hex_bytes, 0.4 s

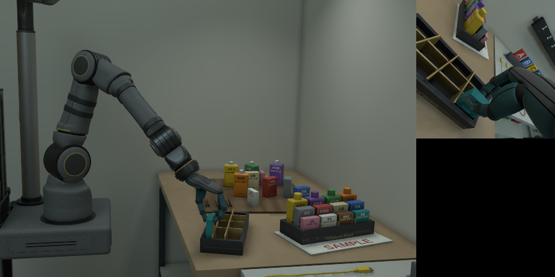R 15 390 1197, 4 100 -7, 98 -5 -19, 12, tips 12 28 104, 18 52 106, 3 53 105. Base. Camera 470, 0 16 99, 100 -2 0

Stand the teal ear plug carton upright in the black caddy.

8007FC80A800800800FFF800800800800800800800800800800800800
